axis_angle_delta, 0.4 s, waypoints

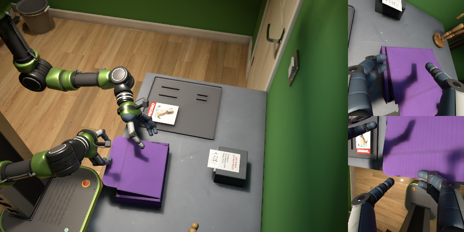R 453 14 135, 25 37 -89, 20 -92 -33, 47, tips 0 -33 145, 12 31 147, -12 32 147. L 580 93 139, 63 -41 -66, -14 -90 42, 80, tips 0 49 146, 12 -47 146, -12 -48 146. Base. Camera 801 -461 1062, -13 58 -80, 98 22 0

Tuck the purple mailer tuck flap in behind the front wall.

right position: -0.1 0.0 -0.3; rotation: 0.16 -0.99 0.02 0.8; gripper: 4.8; thumb: 0.0 -0.1 0.0; index: 0.0 0.1 0.0; middle: 0.0 0.0 0.0
left position: 7.5 -9.4 -2.7; rotation: 0.32 -0.01 -0.95 25.2; gripper: 8.0; thumb: 0.0 0.0 0.0; index: 0.0 0.0 0.0; middle: 0.0 0.0 0.0
base: 0.0 0.0 0.0
